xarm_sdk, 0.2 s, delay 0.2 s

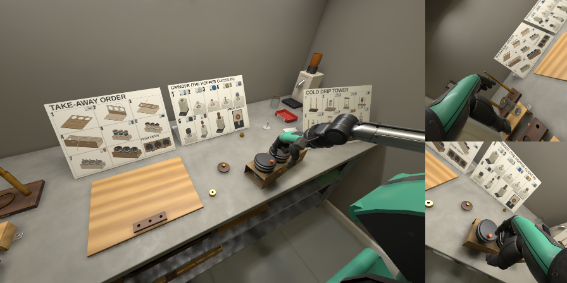R 374 -458 157, 1 -1 -100, 100 -2 1, 31, tips 15 14 124, 15 78 126, 7 43 74, -10 40 66, -21 39 59. L 422 403 245, 47 3 -88, -83 35 -43, 96, tips 15 10 124, 21 -104 125, 4 -104 125, -12 -105 122, -28 -102 104. Base. Head -26 36. Camera 114 -39 575, 68 -36 -64, -44 -90 4
right.set_servo_cartesian([373.6, -457.9, 157.0, 179.7, 0.8, 88.7])
right.set_gripper_position(278)
right.move_thumb(15.0, 14.2, 124.2)
right.move_index(15.5, 78.1, 125.6)
right.move_middle(6.7, 43.1, 73.9)
right.move_ring(-9.9, 40.4, 65.8)
right.move_little(-21.0, 39.1, 59.1)
left.set_servo_cartesian([422.5, 403.0, 245.3, -154.0, 10.8, -107.5])
left.set_gripper_position(850)
left.move_thumb(15.2, 10.0, 123.7)
left.move_index(21.0, -104.4, 124.7)
left.move_middle(3.9, -104.1, 125.1)
left.move_ring(-12.3, -105.1, 121.8)
left.move_little(-27.6, -101.7, 103.7)
base.move(0.0, 0.0, 0.0)
head.move(-26.5, 35.6)

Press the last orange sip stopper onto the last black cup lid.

right.set_servo_cartesian([367.8, -498.0, 243.4, 169.2, 0.5, 89.3])
right.move_thumb(15.1, 14.3, 124.2)
right.move_index(14.6, 78.9, 125.6)
right.move_middle(6.7, 43.1, 74.1)
right.move_ring(-10.0, 40.1, 65.5)
right.move_little(-21.4, 39.3, 58.7)
left.set_servo_cartesian([422.2, 403.2, 245.1, -153.9, 10.8, -107.5])
left.move_thumb(15.4, 10.0, 123.9)
left.move_index(21.0, -104.4, 124.8)
left.move_middle(3.9, -104.2, 125.1)
left.move_ring(-12.2, -105.3, 121.7)
left.move_little(-27.9, -103.1, 102.9)
base.move(0.0, 0.1, 0.0)
head.move(-26.4, 35.6)
